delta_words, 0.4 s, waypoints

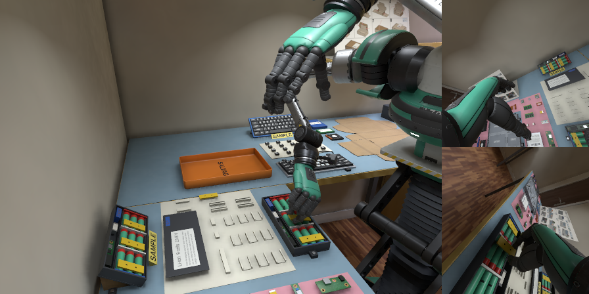R 185 486 614, -47 88 -12, 22 -1 -98, 7, tips 15 31 125, 15 62 126, 7 44 68, -10 41 61, -21 40 54. L 127 122 458, 0 100 0, 90 0 44, 96, tips 15 12 123, 21 -106 124, 4 -106 125, -13 -107 122, -28 -104 102. Base. Camera 531, -1 41 91, 100 3 0

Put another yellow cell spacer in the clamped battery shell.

R left 1 down 4 ccw 1 tipleft 1 close 7t501506498i501493498m500500500r500500500l500500500 L right 0 B500500500
